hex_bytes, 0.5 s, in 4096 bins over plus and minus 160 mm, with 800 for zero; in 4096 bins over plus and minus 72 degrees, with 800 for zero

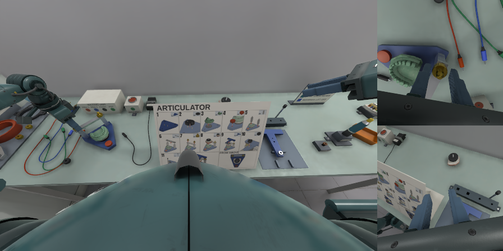R 353 222 303, -46 71 53, 76 0 65, 30. L -499 438 337, -1 100 -1, -87 0 50, 32. Base. Head 0 52. Camera 540, 0 79 62, 100 0 0

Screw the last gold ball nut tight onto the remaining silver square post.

800800800800800800BB28047FF7FF7FC7FE7F7CCA800800800800800
